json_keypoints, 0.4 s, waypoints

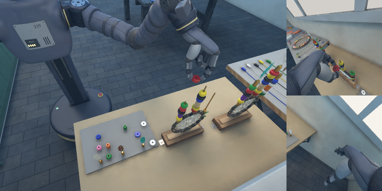R 540 -220 1035, 0 0 -100, 100 0 0, 96, tips 15 -12 123, 21 106 124, 4 106 125, -13 107 122, -28 104 102. L 676 467 1056, 28 -19 -94, -55 -84 1, 11, tips 15 -28 124, 15 -64 125, 7 -44 64, -10 -43 57, -22 -42 52. Base. Camera 907 179 1362, -57 27 -77, 41 91 2
{"right": {"points": [540.0, -219.8, 1154.7, 482.0, -219.8, 1034.7, 598.0, -219.8, 1034.7], "thumb": [14.9, -12.1, 123.1], "index": [21.1, 105.7, 124.2], "middle": [3.9, 106.3, 125.3], "ring": [-12.5, 106.7, 121.6], "little": [-28.2, 104.4, 102.2]}, "left": {"points": [642.8, 490.1, 1168.8, 667.6, 453.9, 1056.1, 684.7, 479.9, 1055.8], "thumb": [15.1, -27.9, 124.4], "index": [15.1, -63.8, 125.5], "middle": [6.7, -44.2, 64.1], "ring": [-10.0, -42.6, 57.3], "little": [-21.8, -41.7, 52.2]}, "base": [0.0, 0.0, 0.000]}

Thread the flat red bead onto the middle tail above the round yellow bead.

{"right": {"points": [540.9, -219.2, 1154.9, 482.9, -219.2, 1034.9, 598.9, -219.1, 1034.9], "thumb": [14.9, -12.0, 123.1]}, "left": {"points": [655.9, 500.3, 1184.8, 684.6, 469.8, 1071.9, 695.5, 486.5, 1071.9], "thumb": [16.3, -33.8, 123.4], "index": [16.1, -57.8, 124.0], "middle": [6.6, -45.2, 63.1], "ring": [-10.0, -43.0, 56.6], "little": [-21.6, -42.0, 51.7]}, "base": [0.4, 0.0, 0.001]}
